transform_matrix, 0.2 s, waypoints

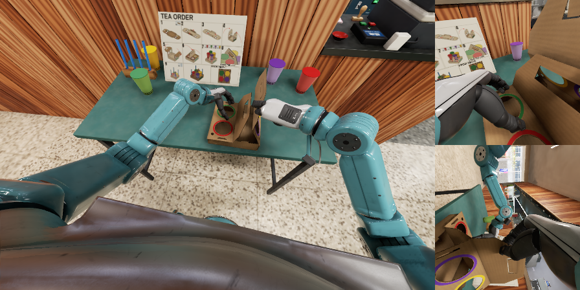R 479 -50 210, 70 33 -63, -5 91 41, 0, tips 14 39 124, 21 48 125, 7 52 126. L 602 53 71, -1 -55 -83, -100 6 -3, 78, tips 15 0 124, 21 -93 125, 4 -93 126. Base. Camera 146 13 533, 50 10 -86, 20 -98 0
right matrix: -0.710 -0.048 0.702 0.479 0.261 0.909 0.326 -0.050 -0.654 0.415 -0.633 0.210; gripper: 0.000; thumb: 0.014 0.039 0.124; index: 0.021 0.048 0.125; middle: 0.007 0.052 0.126
left matrix: -0.066 -0.998 -0.011 0.602 -0.833 0.061 -0.550 0.053 0.550 -0.027 -0.835 0.071; gripper: 0.078; thumb: 0.015 0.000 0.124; index: 0.021 -0.093 0.125; middle: 0.004 -0.093 0.126
base: 0.000 0.000 0.000

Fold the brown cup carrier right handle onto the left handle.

right matrix: -0.717 -0.052 0.695 0.479 0.360 0.826 0.433 -0.041 -0.597 0.561 -0.574 0.196; thumb: 0.021 0.077 0.103; index: 0.018 0.023 0.111; middle: 0.006 0.036 0.117
left matrix: -0.052 -0.998 -0.035 0.600 -0.836 0.063 -0.546 0.054 0.547 0.001 -0.837 0.063; middle: 0.002 -0.094 0.127
